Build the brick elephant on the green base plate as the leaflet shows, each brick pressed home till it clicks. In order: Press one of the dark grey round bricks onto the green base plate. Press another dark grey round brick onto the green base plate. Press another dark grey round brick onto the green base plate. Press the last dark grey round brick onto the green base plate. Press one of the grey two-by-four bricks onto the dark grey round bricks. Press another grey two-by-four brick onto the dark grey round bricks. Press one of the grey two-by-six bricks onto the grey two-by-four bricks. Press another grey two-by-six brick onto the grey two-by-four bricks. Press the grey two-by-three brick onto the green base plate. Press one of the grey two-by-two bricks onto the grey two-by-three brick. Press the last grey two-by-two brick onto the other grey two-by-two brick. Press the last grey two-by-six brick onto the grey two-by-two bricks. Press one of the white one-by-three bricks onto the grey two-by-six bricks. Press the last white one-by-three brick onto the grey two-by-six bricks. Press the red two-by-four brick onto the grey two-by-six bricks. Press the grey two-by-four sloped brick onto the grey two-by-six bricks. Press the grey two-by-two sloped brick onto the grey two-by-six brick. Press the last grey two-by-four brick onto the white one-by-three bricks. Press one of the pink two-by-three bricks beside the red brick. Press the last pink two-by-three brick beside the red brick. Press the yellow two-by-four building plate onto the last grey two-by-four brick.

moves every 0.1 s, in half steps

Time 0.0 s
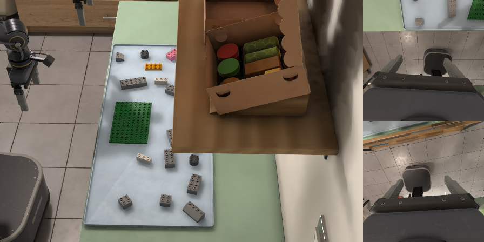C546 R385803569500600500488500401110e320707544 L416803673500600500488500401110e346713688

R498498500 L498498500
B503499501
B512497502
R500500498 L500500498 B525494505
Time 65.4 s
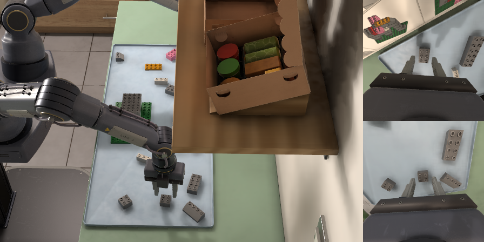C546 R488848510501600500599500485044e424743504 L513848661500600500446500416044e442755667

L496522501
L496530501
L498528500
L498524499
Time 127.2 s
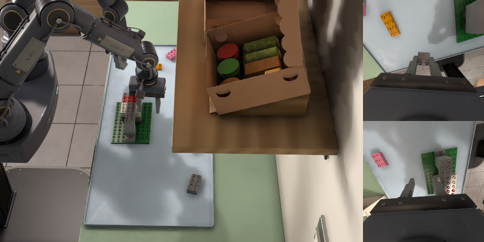C546 R475834581500600500401500511044e417724567 L446838645500600500454500411031e408714665

R555512406500508500500 L516470391498552500500
R555514406500508498500 L515470389498552500500
R555514408500508498500 L515474389500552500500
R556514405500508498500 L517474386500554500500
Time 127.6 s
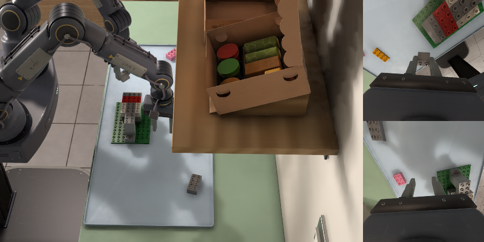C546 R487837562500600500401500517044e425729558 L450833622500600500425500434031e412715657

R555516408500508500500 L517476388500554500500
R556520405500510500500 L517478386498554500500
R557520407500510500500 L517484386498554500500
R555522408500508498500 L517488386498552499500
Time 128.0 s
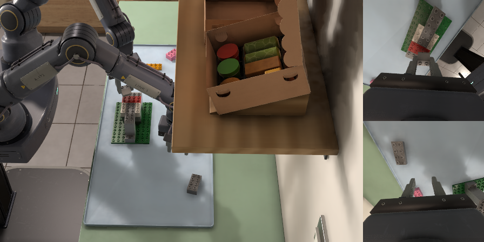C546 R499841543500600500403499523044e433739548 L454828599499600500406499467031e419719647

R554524412500508498500 L517498388500552498500
R548526420500508498500 L514508401500548498500
R535524442 L509518430500534500500e537542458
R518520466500502500500 L505522464500518500500e525530477
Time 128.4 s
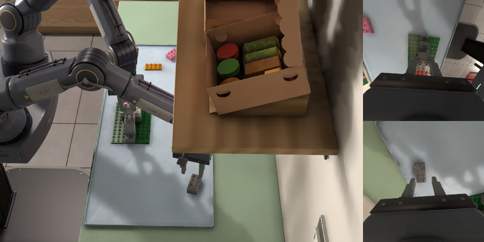C546 R509847526500600500404500528044e440751540 L457830579499600500400499499031e426726636

R507510488 L501516489
hold
hold
hold
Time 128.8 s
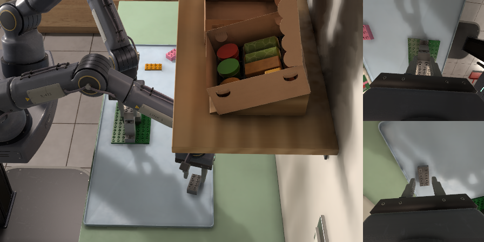C546 R510848524500600500404500528044e441754538 L457832578500600500400500502031e427728634

hold
hold
R499498502 L499500502
R497498505 L499500504
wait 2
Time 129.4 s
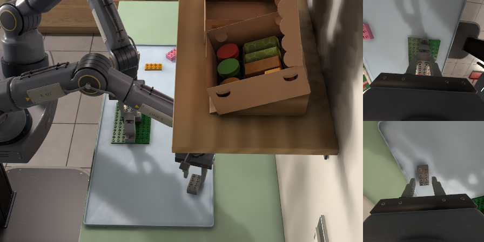C546 R510848525500600500404500528044e441754539 L457832578499600500400499502031e428728635

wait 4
R496510501 L496504499
R496520499 L495510497500502500500
R496530499 L497512497
R498528500
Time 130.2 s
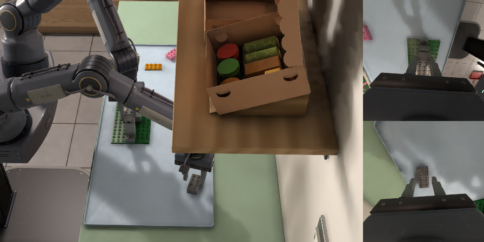C546 R509852525500600500404500528044e441756539 L457834577499600500400499503031e428729634

R499524502 L498504500
R497518503500500498460 L499504502
R496508501500500498460 L499508502
R498502500500500500460 L499510502
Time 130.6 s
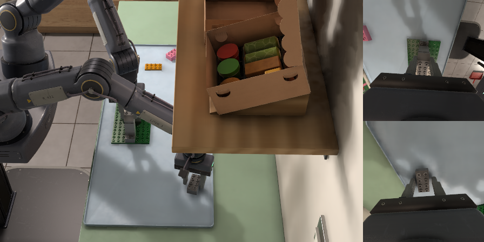C546 R509856525500600500404500528044e442758539 L457835577499600500400499503031e428730634

L499514502
L499516502
R498498500500500500468 L499512502
hold
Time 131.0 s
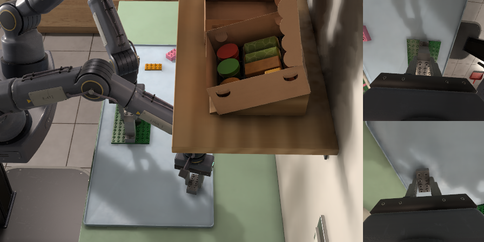C546 R509856525500600500404500528031e442758538 L457836577499600500400499503031e429730633

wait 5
L499506502
L499500502500500500515
L499498502500500500512
hold
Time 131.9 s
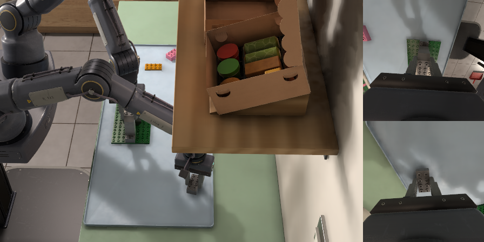C546 R509856525500600500404500528031e442758538 L457836577499600500400499503037e429730633

hold
L496496501
R499488502 L498486500
R495474505 L499474504500498498500
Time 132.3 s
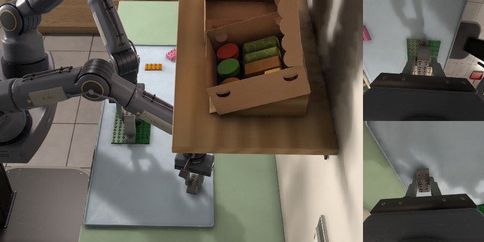C546 R509856525500600500404500528031e442758538 L457835577499600500400499503043e428729634

R483454521500498498500 L506464523500486498500
R465442542500496500500 L512464547500470500500
R450442562498494500500 L520478571498454500500
R440452573498492500500 L525496584498444500500
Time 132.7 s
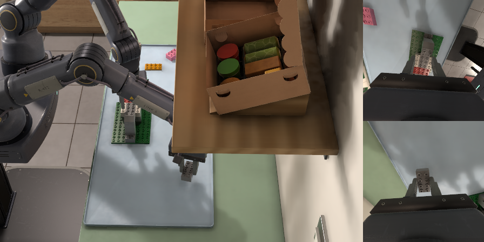C546 R504846532500600500403500526031e437745543 L460828585500600500401500484043e425725640

R435458578500490500500 L528508594500438500500
R435460578500490502500 L530512594500438500500
R435462578500490502500 L527514590500440500500
R434464581500490502500 L529514592500438500500
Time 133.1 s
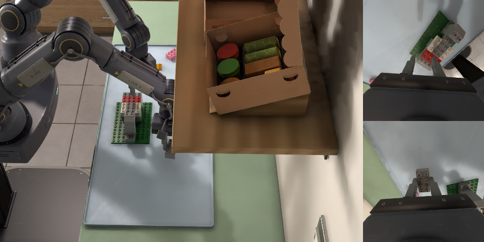C546 R491838548500600500402500519031e428731551 L466831604500600499417500443043e423722648

R435466578500492500500 L527514590500440500500
R435468578500492500500 L529514592500440500500
R434468581500490500500 L527516592500438500500
R434472581500490502500 L527516590502440500500
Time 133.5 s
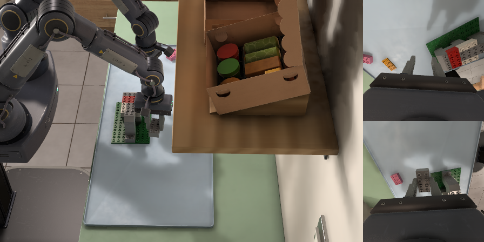C546 R477831564501600500401501512031e417721558 L472834623500600499449499414043e422723655

R432474581500490502500 L529516590502440500500
R431476579500490502500e456472523 L529516590500440500500
R435482578500492500500 L529518590500440500500
R439490575500492500500 L529518592500438500500
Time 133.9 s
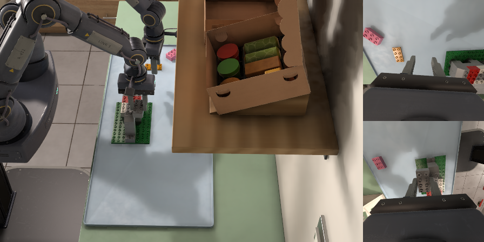C546 R464826581500600500400500506031e408715564 L478838642500600499490499400043e424725660

R454502555500494500500 L529520590500440500500
R471508532502496501500 L529520592500438500500
R488508511 L528520588502440500500
R494504501 L528520588502440500500
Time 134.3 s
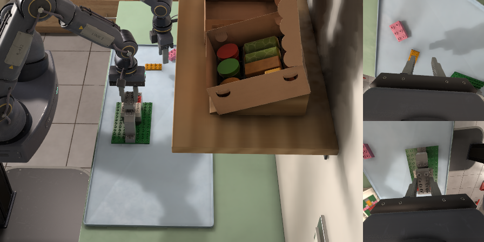C546 R457827589500600500400500503031e405714568 L484842661500600499533499406043e427730664

L526524586502440500500
L525524584500444500500
L518520562500458498500
L512514538500474498500
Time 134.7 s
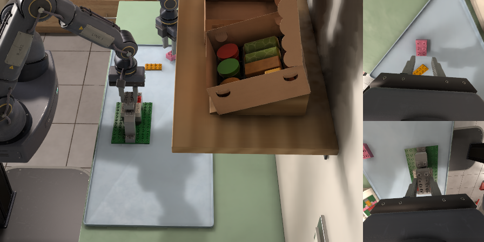C546 R457828589500600501400500503031e405714567 L490847677500600499566499425043e431736669

L504508516502488500500
hold
hold
hold
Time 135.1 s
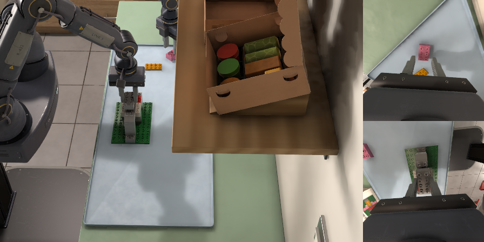C546 R457828589500600501400500503031e405714568 L490849679500600500570500429043e432738669

hold
hold
L499496496
R499500496 L499496494
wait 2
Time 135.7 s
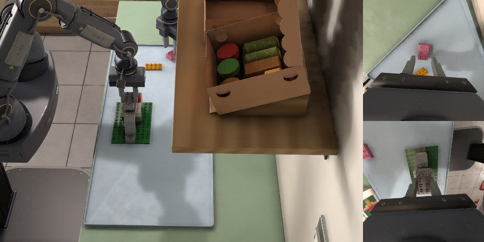C546 R457828589500600501400500503031e405714567 L490848679500600500570500429043e432738669

L498498499
R498498499
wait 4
R498506500 L498508499
R499512502500498498500 L495520497
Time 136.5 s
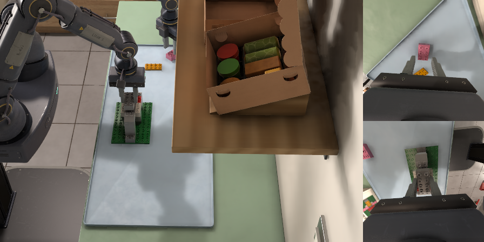C546 R457829589500600501400500503031e405715568 L490850679500600500570500429043e432738669

R498520500 L495528497
R498522499 L498528499
R499520496 L498524499
R499514496 L500516498500500498460
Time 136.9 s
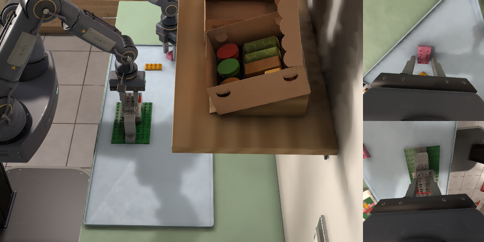C546 R458833589500600500400500502031e407716569 L490855679500600500570500429043e434741669

R497510497 L498508499500500498460
R497506497 L498502499500500500460
L498498499500500500466
R500502498
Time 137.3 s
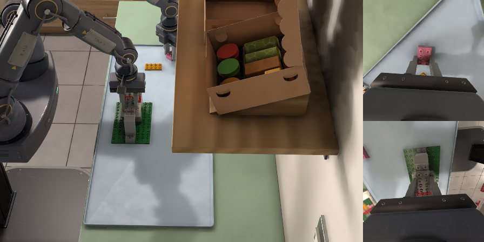C546 R457834589500600500400500502031e408717569 L490856679500600500570499428031e435742669

R500506498
R498512499
R497516497
R497522497 L500500498
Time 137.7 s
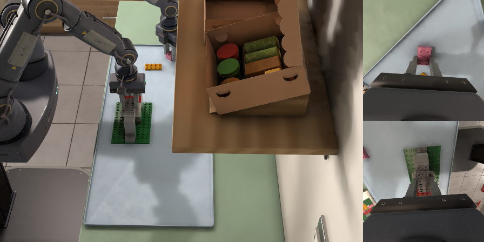C546 R457835589501600501400501502031e408717570 L490856678500600500570499428031e435742669

hold
L500500500
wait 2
R497508497
R498500499500500502514
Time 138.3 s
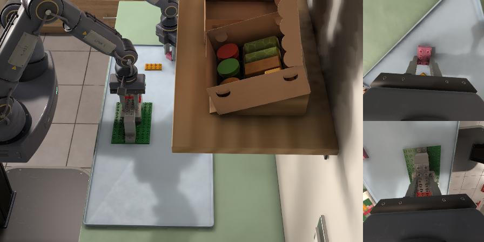C546 R457835589501600501400501502031e409718570 L490856679501600500570499428031e435742669

R498498499500500502512
hold
hold
R498496499 L498498499
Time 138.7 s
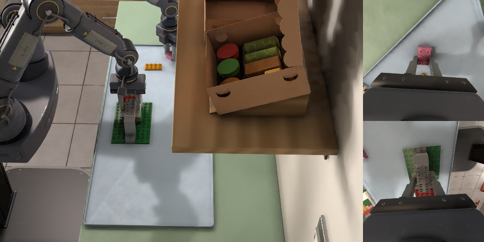C546 R457835589500600501400500502043e409718570 L490856679501600500570499429031e435742669

R498486499 L498488499
R500474494 L496474493
R515462478500498498500 L488456468500508500500
R532460457 L480444439500516500500
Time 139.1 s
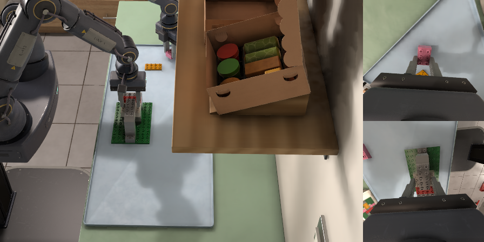C546 R459831587500600500400500501043e407716568 L489852677500600499569499427031e433738668

R551476433500496500500 L474444414500522500500
R562500418500494500500 L469452403500524500500
R570516408498492500500 L467460395500528500500
R566524411500494500500 L468464397500528500500
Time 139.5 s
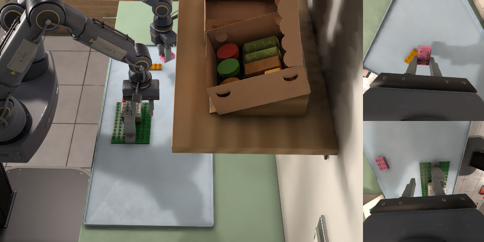C546 R471829572500600500400500497043e413718559 L484842658501600499555499417031e427728660

R569530412500494500500 L467464393500528500500e479470464
R566536417500494498500 L465466395500528502500
R561544423500494498500 L465468393500528500500
R553550431500494498500 L467470395500528500500
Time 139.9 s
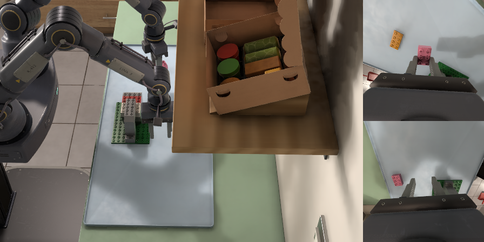C546 R485837555500600500400500493043e425727551 L477835636501600500538499407031e422722652

R535546452 L467470393500528500500
R518536475 L467472393498528500500
R505518495 L465474393498528500500
R500506500 L465476393500528500500
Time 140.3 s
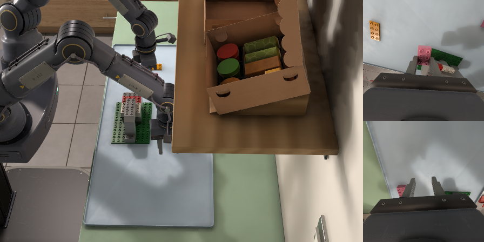C546 R490845548500600500400500492043e430734548 L471830614500600499518499402031e419719644

L467480393500528500500
L469486403500526500500
L477496427498520500500
L485504456498512500500
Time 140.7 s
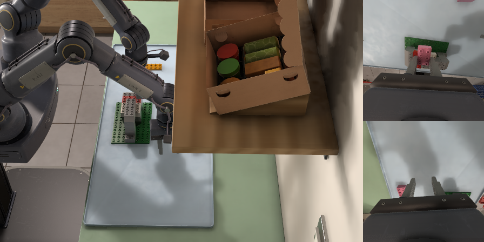C546 R490845548500600500400500492043e430734548 L465827595500600499500499400031e418719635

L491504482
L497500495500502500500
hold
L499500502
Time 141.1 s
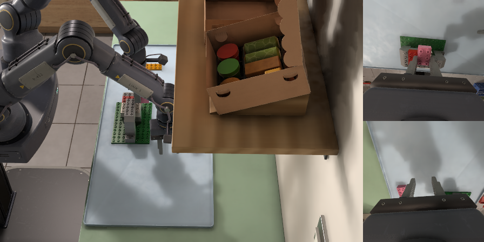C546 R490845548500600500400500492043e430734548 L464827592500600499498499400031e418719633

hold
hold
L499500502
R499498502 L499500504
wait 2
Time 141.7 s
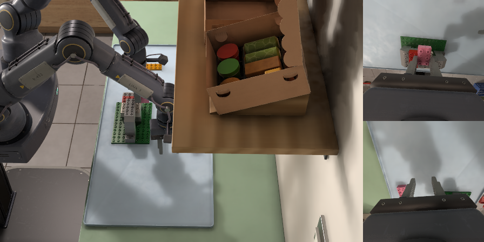C546 R490845548500600500400500492043e430734549 L464828593500600499498499400031e418720633

hold
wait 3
L498506500
L500514500
L500520502
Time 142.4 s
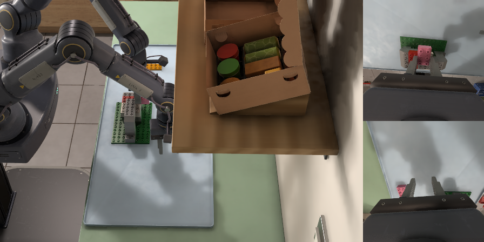C546 R490845548500600500400500492043e430734549 L464829593500600499498499400031e419720633

L500520502
L496518501
L494516500
L496510499
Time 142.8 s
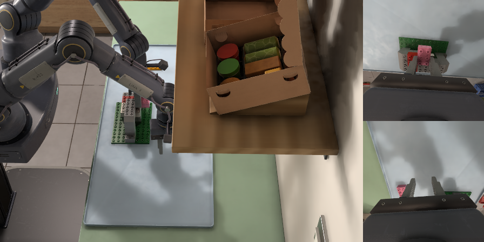C546 R490845548500600500400500492043e430734549 L464834593500600499498499400031e421722632

L498506500
hold
L498502500
L498506500
L498512500
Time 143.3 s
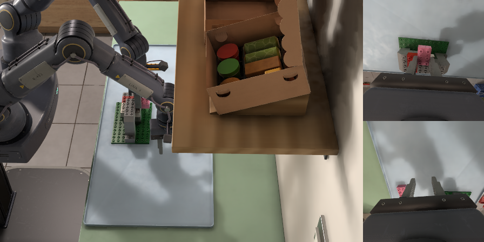C546 R490844549500600500400500492043e430734549 L464834593500600499498499400031e421722632

L498516500
L498520500
L498522500
hold
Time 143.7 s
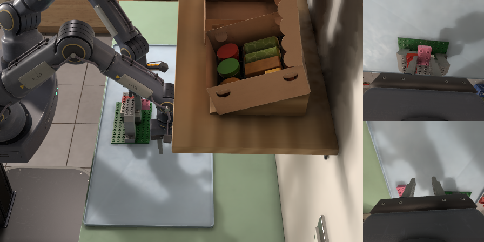C546 R490845548500600500400500492043e431734549 L464835593500600499498499400031e422723631

hold
L496506501
L496500501500500500514
L496500501500500500512
hold
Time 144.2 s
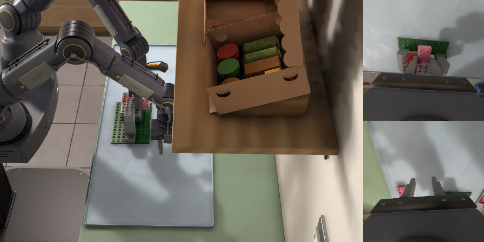C546 R490845548500600500400500492043e430734549 L464835593500600499498499400031e421723631

hold
hold
L500498500
R500496502 L500496500
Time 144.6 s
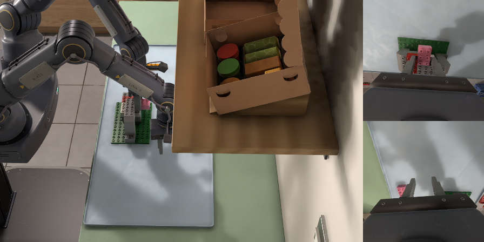C546 R490845548500600500400500492043e430734549 L464836593500600499498499400043e421723631

R508492508 L498486500
R521488517 L499476504
R546492536 L501466527
R569502551 L505466552
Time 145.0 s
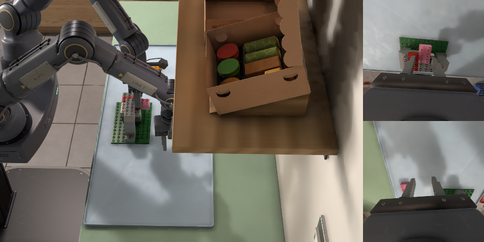C546 R495843552500600500400500492043e432737551 L464832594500600499498499400043e420721634

R579514558 L510484582
R573520554 L511508600
R551520539 L511522609502498500500
R529516524 L511524609
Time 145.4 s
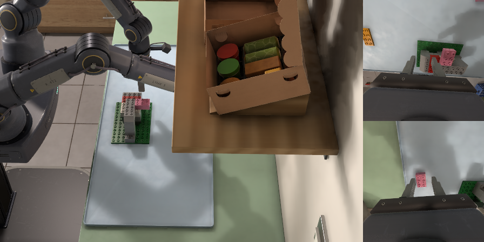C546 R510847562500600500400500492043e440752556 L467832613500600499498499400043e419719645

R512508507 L512526606
L512528606
L512532604
L512534604
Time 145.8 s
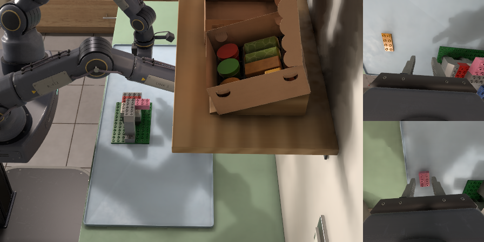C546 R511848563500600500400500492043e441755557 L470838635500600499499499400043e420721655

R498498500 L512536604
L511536600
L512540598
L510542588
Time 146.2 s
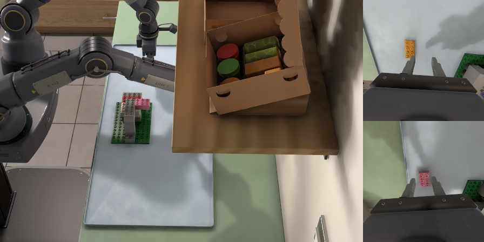C546 R511848564500600500400500492043e441754557 L472845656500600499499499400043e423726666

L506536564
L505524536
L501514512
L499504502502498500500
